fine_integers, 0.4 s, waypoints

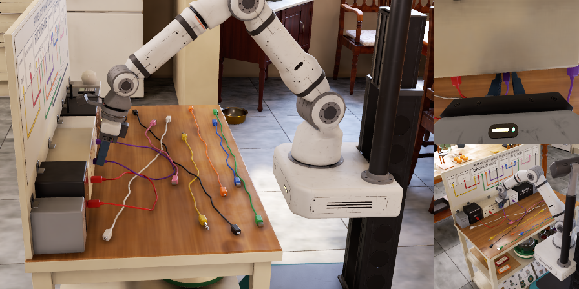R 681 117 813, 28 1 -96, 3 -100 0, 22. Base. Camera 555 1654 1471, -11 -92 -37, -99 11 3
68085,11747,81261,-31073,-419,-4457,2197,0,0,0

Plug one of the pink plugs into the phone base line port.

67429,11170,83537,-31144,394,-4475,2198,0,1,-1
